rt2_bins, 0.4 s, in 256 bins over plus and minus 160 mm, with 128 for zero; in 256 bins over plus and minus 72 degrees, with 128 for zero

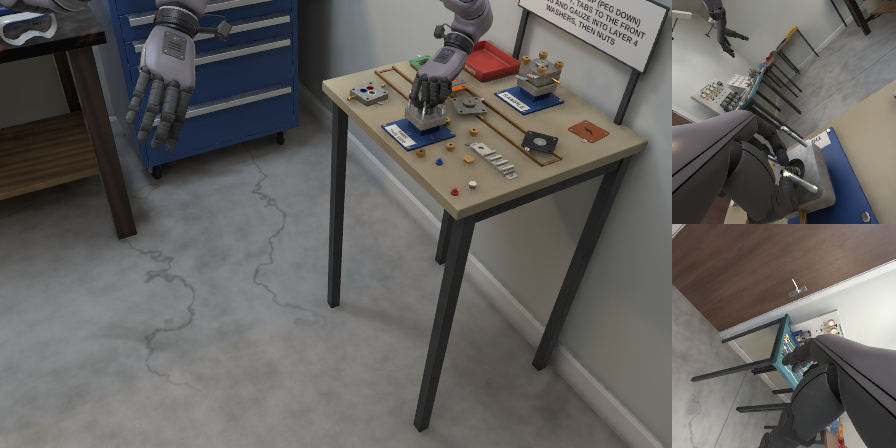R 339 -368 261, -13 -48 -87, 90 -42 10, 96, tips 15 -12 123, 26 105 124, 5 106 125, -16 106 122, -40 102 103. L 387 251 58, 16 -18 -97, 3 98 -18, 3, tips 16 -32 110, 22 -57 109, 5 -45 63, -12 -43 56, -28 -40 52. Base. Camera 1108 -761 797, -52 53 -66, 70 72 3

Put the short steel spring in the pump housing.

0 128 128 128 128 128 128 0 128 128 128 128 128 128 128 128 128 128 128 128 128 128 128 130 129 127 128 128 128 254 128 128 128 128 127 129 128 128 128 128 128 128 128 128 128 128 128 128
